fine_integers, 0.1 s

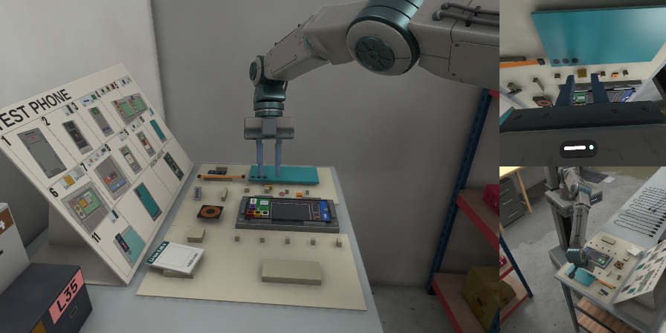R 636 -254 41, -17 40 -90, -93 -37 2, 26. Camera 391 393 390, 37 -82 -44, -91 -41 -1
63556,-25381,4115,-23612,16023,5483,2600

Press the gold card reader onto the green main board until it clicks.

63326,-24513,2607,-23565,15889,5156,2600
